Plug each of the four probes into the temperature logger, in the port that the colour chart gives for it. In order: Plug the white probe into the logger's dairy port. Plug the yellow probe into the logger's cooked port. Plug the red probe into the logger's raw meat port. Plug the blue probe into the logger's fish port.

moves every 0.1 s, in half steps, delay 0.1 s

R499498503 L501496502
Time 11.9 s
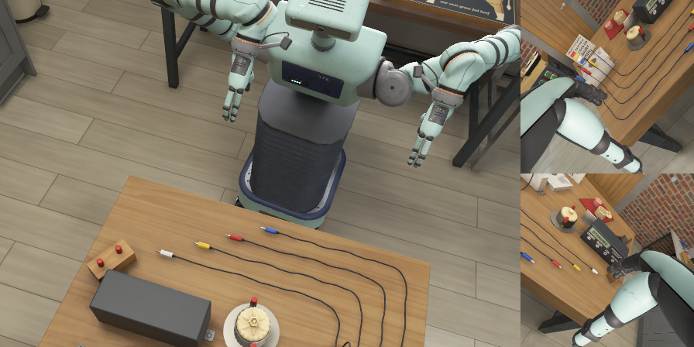C556 R508704437500600500464500407081t513490603i518589604m503590605e461680505 L611710418500600500536500593081t513510603i518411604m503410605e676686484

B504498502
L499498504 B514494508
B528488515
B540483522
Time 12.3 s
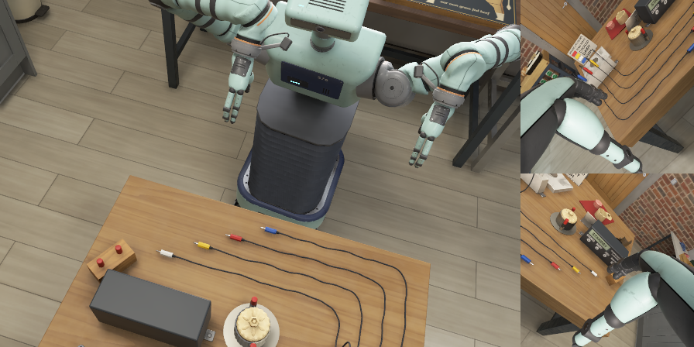C556 R507703432500600500466500406081t513490603i518589604m503590605e457680497 L611710415499600500534501594081t513510603i518411604m503410605e673686481

B548480526
B552479528
R503494505 B551479528
B545481525
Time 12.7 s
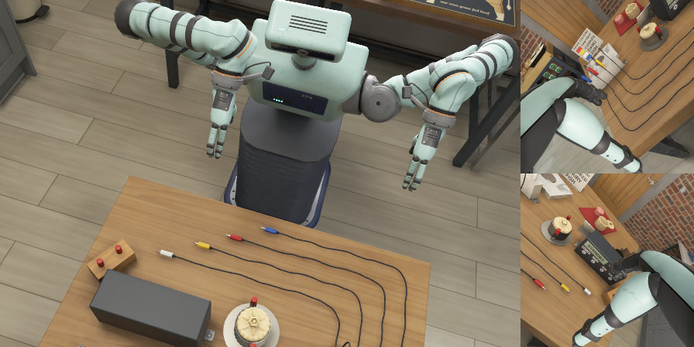C556 R498704406500600501474501403081t513490603i518589604m503590605e445680470 L603711398500600501526499597081t513510603i518411604m503410605e661686472

B537485520
B526490514
B512495507
hold
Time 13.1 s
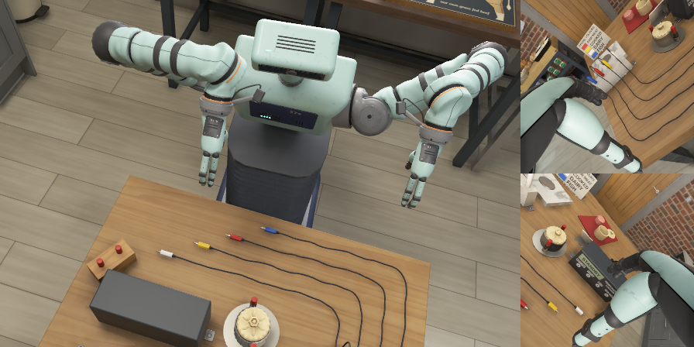C556 R496704393500600501478501402081t513490603i518589604m503590605e439680455 L601711390500600501521499598081t513510603i518411604m503410605e656686468

hold
hold
hold
hold
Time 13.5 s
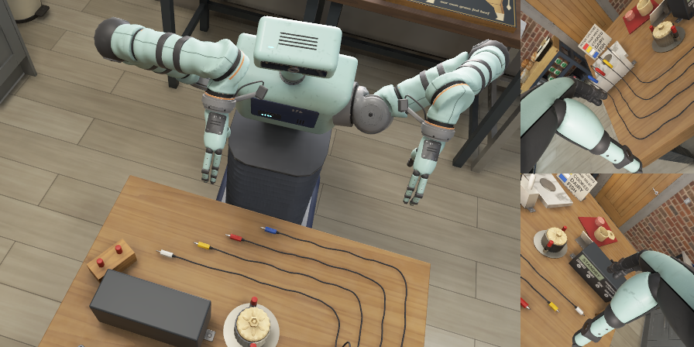C556 R497703395500600500478500402081t513490603i518589604m503590605e440680455 L602710392500600500522500598081t513510603i518411604m503410605e656686467

hold
hold
hold
hold
